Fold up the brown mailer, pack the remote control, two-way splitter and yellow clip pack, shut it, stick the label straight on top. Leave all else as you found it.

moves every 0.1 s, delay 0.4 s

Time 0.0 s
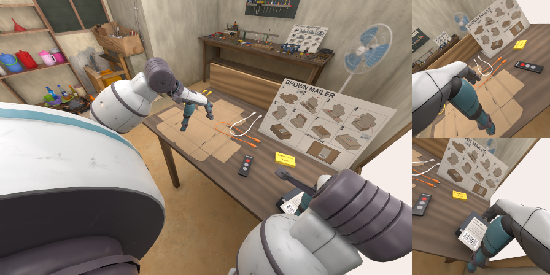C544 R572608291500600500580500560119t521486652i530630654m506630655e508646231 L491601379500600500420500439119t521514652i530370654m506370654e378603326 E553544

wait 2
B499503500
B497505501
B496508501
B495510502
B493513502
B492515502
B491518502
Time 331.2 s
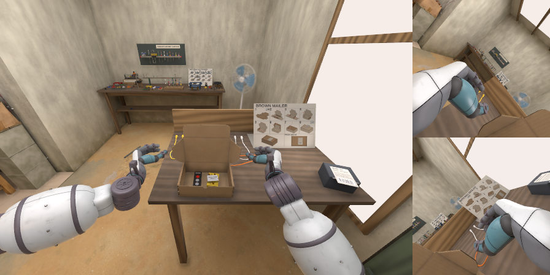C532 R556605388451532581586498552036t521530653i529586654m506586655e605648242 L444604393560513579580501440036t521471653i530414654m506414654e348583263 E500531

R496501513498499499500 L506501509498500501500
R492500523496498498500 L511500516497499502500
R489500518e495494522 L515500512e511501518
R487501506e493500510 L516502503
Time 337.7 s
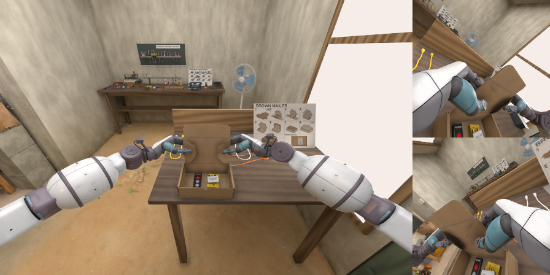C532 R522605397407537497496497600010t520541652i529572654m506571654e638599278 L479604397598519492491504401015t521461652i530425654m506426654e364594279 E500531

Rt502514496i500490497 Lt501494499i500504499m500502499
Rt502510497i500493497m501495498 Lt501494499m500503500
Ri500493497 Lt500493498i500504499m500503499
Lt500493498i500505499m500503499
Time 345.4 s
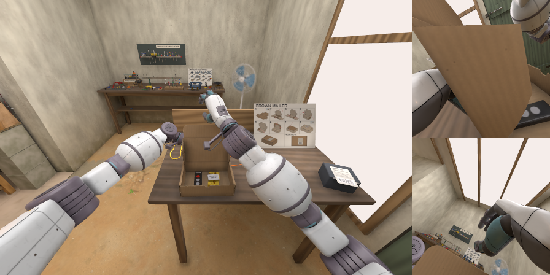C532 R499560404463535586486406532037t521529653i530586654m506587654e600624289 L499631406540591488409538484024t521464653i529420655m506419655e405592312 E500531

R500507484
R501508484
R501510483501499501500t500498501
R501513483502499501500t500495501e500515480
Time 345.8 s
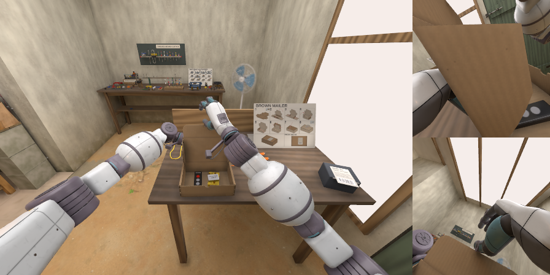C532 R499564399462534586486406532036t521530653i530586654m506587654e601629283 L499631406540591488409538484024t521464653i529420655m506419655e405592312 E500531

R501516485503500501500t500492502e495519477
R500521488504500502500t500488502e488524472
R500526492504500502500t500483503
R499529496503500501500t500477504
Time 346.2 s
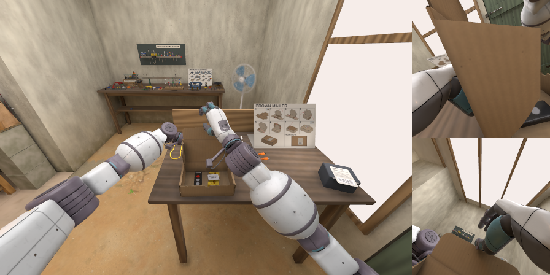C532 R499567392461532586487405530028t521538652i530586654m506587654e601634277 L499631406540591488409538484024t521464653i529420655m506419655e405592312 E500531

R499532500502501501500t500470505
R498533503t499465505
R498525502501500501500t499473502
R500512500t499484501
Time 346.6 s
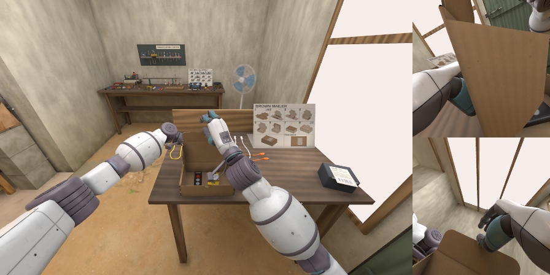C531 R500574386460526588489403523023t522543650i530586654m506587654e597643266 L499630406540591488409538484024t521464653i529420655m506419655e405592313 E500531

Rt499491500
Rt499496500
Rt498500500
Rt498503500
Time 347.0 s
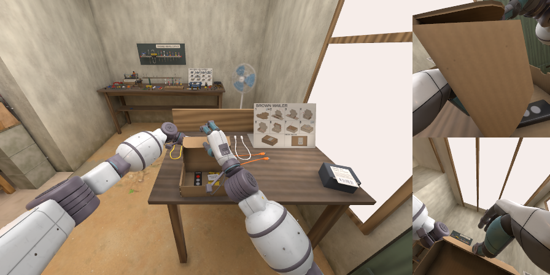C532 R500582385460524588490403522050t522516654i530586654m506587654e590649257 L499630406540591488409538484024t521464653i529420655m506419655e405592312 E500531

Rt498504500
Rt498505500
Rt498504500
Rt498504500
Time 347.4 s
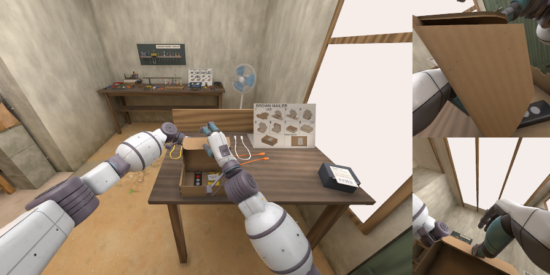C532 R499582385460524588491403523047t522519654i530586654m506587654e590650256 L499631406540591488409538484024t521464653i529420655m506419655e405592312 E500531

hold
Rt499501500
Rt499500500
hold
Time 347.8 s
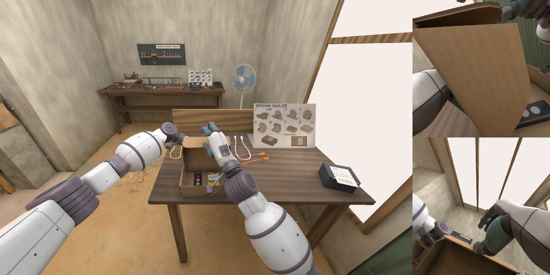C532 R500582386460525588490403523039t521527654i530586654m506587654e590650257 L499631406540591488409538484024t521464653i529420655m506419655e405592312 E500531

hold
hold
R500498500497500499500t500496499i500502500m500502500
R500496499494499497500t500492499i500506500m500505500
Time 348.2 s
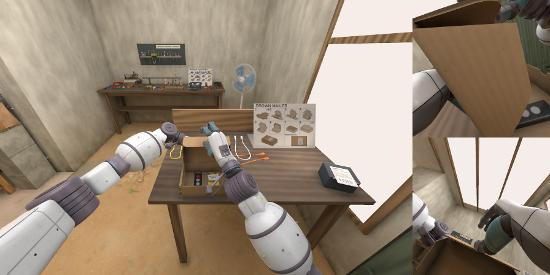C532 R500582386460525588490403523036t521530654i530586654m506587654e590650257 L499631406540591488409538484024t521464653i529420655m506419655e405592312 E500531

R501496498493499496500t500489499i500507500m500506500
R501498497493499497500t500489500
R500500497493499497500t499491500e526478516
R499502496493500496500t499493501
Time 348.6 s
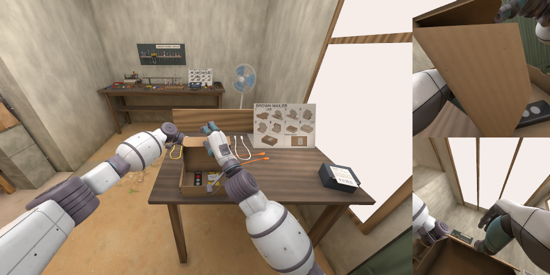C532 R500581385460529587488404527040t521529653i530589654m505589654e596646260 L499630406541591488409539484024t521464653i529420655m506419655e406592312 E500531

R500504496492500496500
R500505496492500497500t499496501
R499504496493500497500
R499504496493499496500
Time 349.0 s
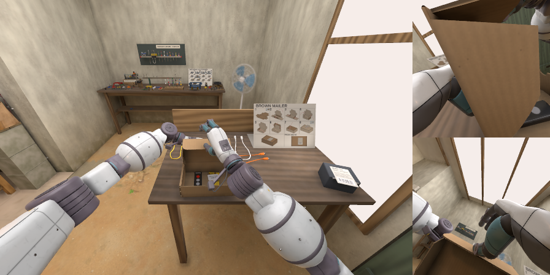C532 R499582384462540583483408536052t522521652i530594654m505593654e606637267 L499631406540591488409538484024t521464653i529420655m506419655e405592312 E500531

R499504496493499496500t498497500
R500504496493500497500
R499505496492500497500
R499506496492500497500t499497501
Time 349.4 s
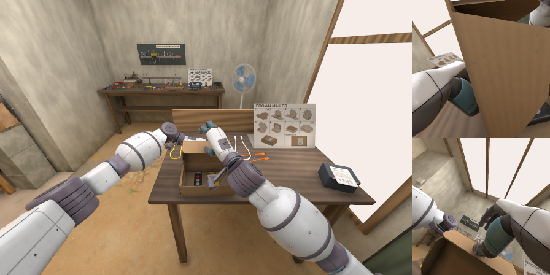C532 R499584382464551578479414546052t522521653i530594654m505593654e612631272 L499631406540591488409538484024t521464653i529420655m506419655e405592312 E500531

R499507496493501496500t500497501e506488510
R499508496493501496500
R499507496492500497500
R499507496492500497500
